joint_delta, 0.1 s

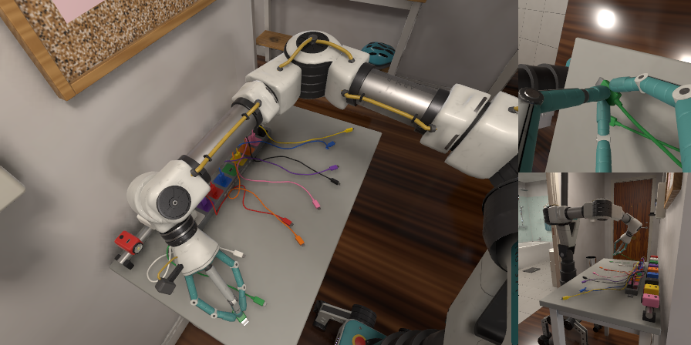R joints 99 15 -98 97 130 -77 94, 397 119 66, -58 20 -79, 75 -25 -61, 5, tips 0 0 197, 12 6 199, -12 6 199. Torso joints 277. Base. Camera 277 201 681, 32 -53 -79, -88 -47 -4

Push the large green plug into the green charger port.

R573507494559458499535495t500502499i482496494m518495494 B500500500
